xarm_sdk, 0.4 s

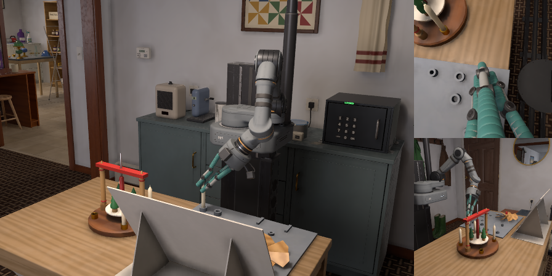R 455 68 101, 23 -62 -75, -68 -66 33, 16. Base. Camera 1651 778 675, -83 -48 -27, -51 86 2
arm.set_servo_cartesian([455.3, 68.5, 101.4, 156.1, -34.4, -31.8])
arm.set_gripper_position(106)
base.move(0.0, 0.0, 0.0)

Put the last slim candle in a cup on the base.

arm.set_servo_cartesian([459.6, 65.0, 133.7, 156.1, -34.5, -31.8])
arm.set_gripper_position(41)
